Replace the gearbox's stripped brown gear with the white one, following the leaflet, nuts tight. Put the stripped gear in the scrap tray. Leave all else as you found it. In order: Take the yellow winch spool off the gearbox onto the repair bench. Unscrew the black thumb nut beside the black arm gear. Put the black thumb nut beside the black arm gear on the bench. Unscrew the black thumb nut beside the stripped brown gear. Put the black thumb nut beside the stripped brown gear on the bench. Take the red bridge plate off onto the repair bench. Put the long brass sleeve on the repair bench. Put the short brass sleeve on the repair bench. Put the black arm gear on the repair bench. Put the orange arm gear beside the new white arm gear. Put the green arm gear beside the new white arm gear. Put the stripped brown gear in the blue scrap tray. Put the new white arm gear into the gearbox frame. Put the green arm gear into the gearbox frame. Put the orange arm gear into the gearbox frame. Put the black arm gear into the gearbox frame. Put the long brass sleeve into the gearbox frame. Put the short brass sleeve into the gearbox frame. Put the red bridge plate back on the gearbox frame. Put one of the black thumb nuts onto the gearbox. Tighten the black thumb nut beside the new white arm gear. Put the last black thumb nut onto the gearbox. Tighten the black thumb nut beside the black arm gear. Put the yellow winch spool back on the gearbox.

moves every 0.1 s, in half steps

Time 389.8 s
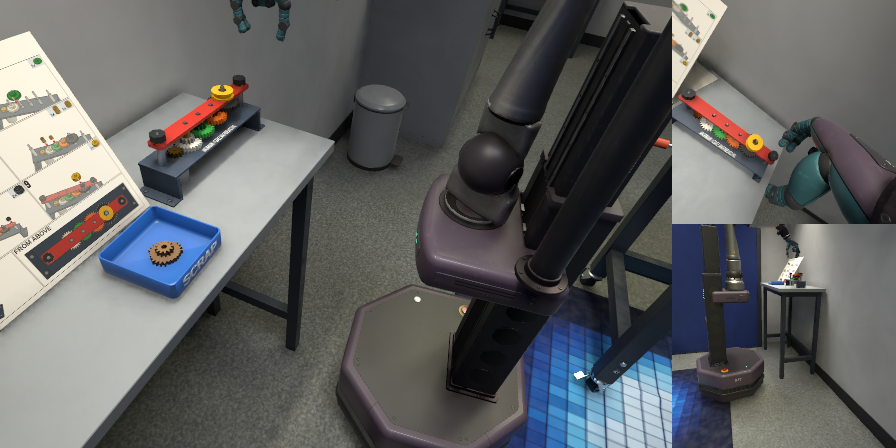C543 R475575452499600500406499534055t515512625i523581625m507582625r490540566l479539559e593526423

hold
R507500496
hold
hold
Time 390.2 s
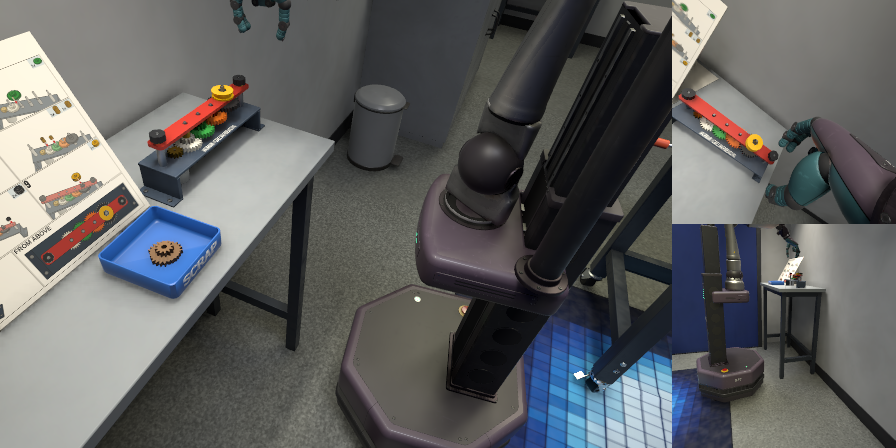C543 R475575452499600500406499533055t515512625i523581625m507582625r490540566l479539559e593526423

hold
hold
hold
hold
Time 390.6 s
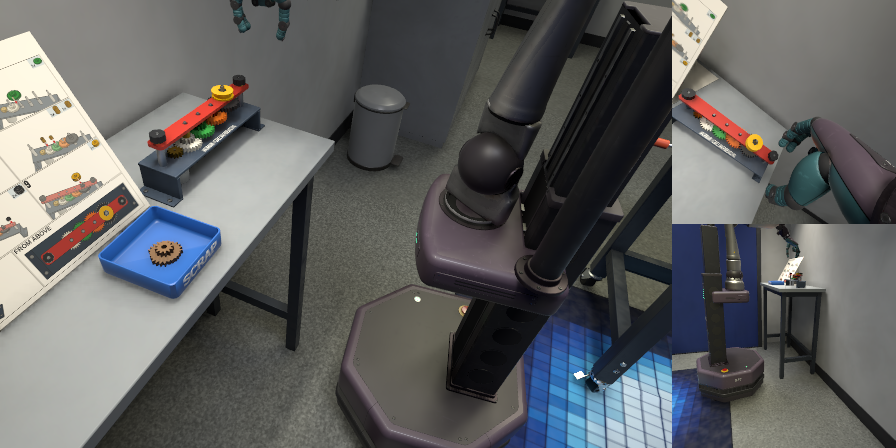C543 R475575452499600500406499533055t515512625i523581625m507582625r490540566l479539559e593526423

done
